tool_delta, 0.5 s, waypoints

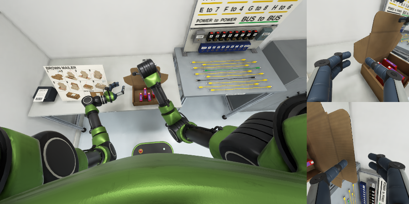R -45 594 533, -8 47 88, -4 -88 47, 50, tips 0 -34 145, 12 32 147, -12 33 146. L -244 717 465, 44 22 87, 89 0 -45, 34, tips 0 26 145, 12 -25 146, -12 -25 147. Base. Camera 1678, 0 91 42, 100 0 0

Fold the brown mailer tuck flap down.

R499467539510500500501t500500500i500500500m500500500 L500500500500500500501t500499500i500500500m500500500 B500500500
